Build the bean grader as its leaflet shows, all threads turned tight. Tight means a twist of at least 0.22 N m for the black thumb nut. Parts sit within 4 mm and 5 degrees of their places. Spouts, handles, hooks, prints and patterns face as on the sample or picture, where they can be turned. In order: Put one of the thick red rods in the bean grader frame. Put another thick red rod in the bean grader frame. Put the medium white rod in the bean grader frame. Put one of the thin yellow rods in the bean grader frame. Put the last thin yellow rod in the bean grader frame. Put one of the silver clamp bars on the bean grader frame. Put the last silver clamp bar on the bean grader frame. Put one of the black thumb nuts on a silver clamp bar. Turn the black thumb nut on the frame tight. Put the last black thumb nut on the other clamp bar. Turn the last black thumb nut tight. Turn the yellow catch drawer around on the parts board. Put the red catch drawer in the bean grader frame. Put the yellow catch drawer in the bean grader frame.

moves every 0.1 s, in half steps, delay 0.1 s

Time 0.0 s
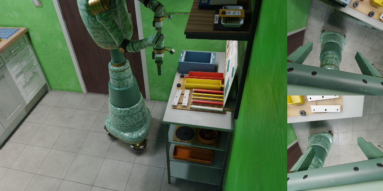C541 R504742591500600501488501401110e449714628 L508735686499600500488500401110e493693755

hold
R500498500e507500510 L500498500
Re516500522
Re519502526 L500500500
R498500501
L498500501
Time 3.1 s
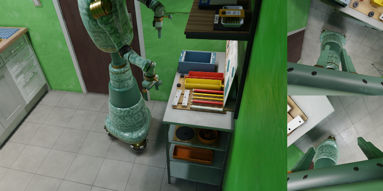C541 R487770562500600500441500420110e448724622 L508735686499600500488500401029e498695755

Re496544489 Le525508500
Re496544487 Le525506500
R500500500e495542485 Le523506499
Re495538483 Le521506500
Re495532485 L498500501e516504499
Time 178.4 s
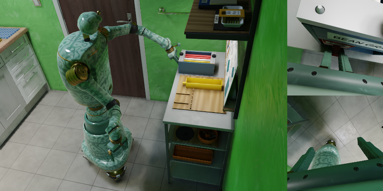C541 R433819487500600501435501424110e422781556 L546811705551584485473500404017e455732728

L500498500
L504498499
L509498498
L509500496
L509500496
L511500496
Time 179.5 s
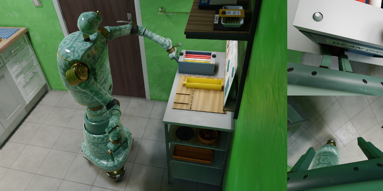C541 R433819487500600501435501424110e422781556 L548811704551585485473500404017e457733726

hold
hold
L500498498500500500515
hold
L500498498
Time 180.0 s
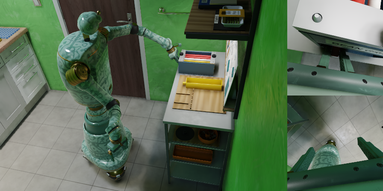C541 R433819487500600501435501424110e422781556 L548811704551585486473500404032e457733726

hold
hold
L485494505
L470488508
L450480496
L436476474
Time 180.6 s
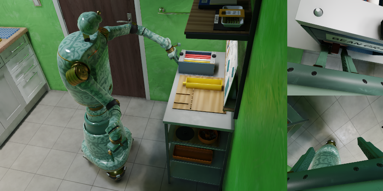C541 R433819487500600501435501424110e422781556 L543809704551585486473500404032e453730731

L444480435
L462486398
L481488377500498500500
L486490372500498500506
L488490373e547510453
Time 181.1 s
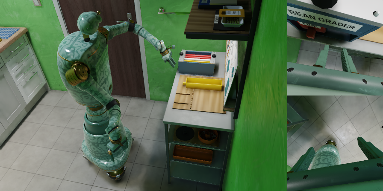C541 R433819487500600501435501424110e422781556 L534805683552584486474500404033e454730730

L490488371500498500500e553510442
L494486372e555512432
L496488372500498502500e553514425
L499488379e550512421
L500490392500498500507e541510423
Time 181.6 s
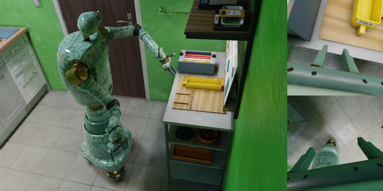C541 R433819487500600501435500424110e422781556 L532803650551585487475500403038e468733712

L500492414e529508439
L501494439e520504453
L500496469
L501498488
hold
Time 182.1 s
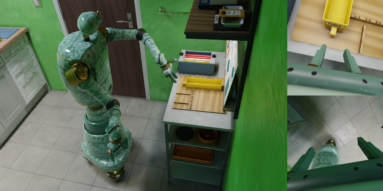C541 R433819487500600501435501424110e422781556 L533801633551585487476500403045e472734701

hold
L516500503
L532500505498502500500
L542500507
L538500506500502500500
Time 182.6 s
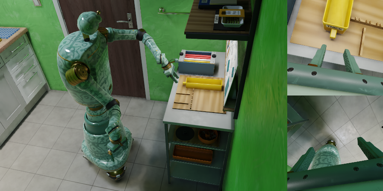C541 R433819487500600501435501424110e422781556 L537802633551585486475499403045e473734700

L523498505
hold
L500498500
hold
L500502500
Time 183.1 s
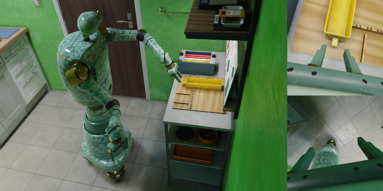C541 R433819487500600501435501424110e422781556 L541802634551585486474500403045e474734698

L508512500
L516524499
L523534497
L526538495
L522536494
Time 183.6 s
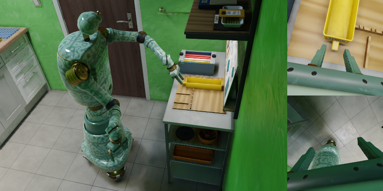C541 R433819487500600501435501424110e422781556 L547809633551585486474500403045e474738693

L515528495
L509514498
hold
hold
L498498500500500498460
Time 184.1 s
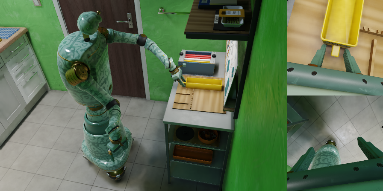C541 R433819487500600501435501424110e422781556 L548812633551585486474500403045e474740690

L498498500500500500460
L500500500500500500467
hold
hold
hold
L493482505
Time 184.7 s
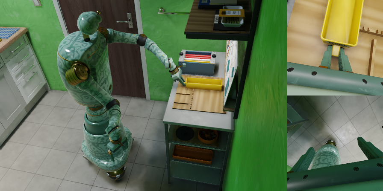C541 R433819487500600501435501424110e422781556 L548812633552585486474500403017e474740690

L483468511
L455468529500504500500e489476563
L424484549500506500500e475480589
L402494565500508500500
L393498571500508500500
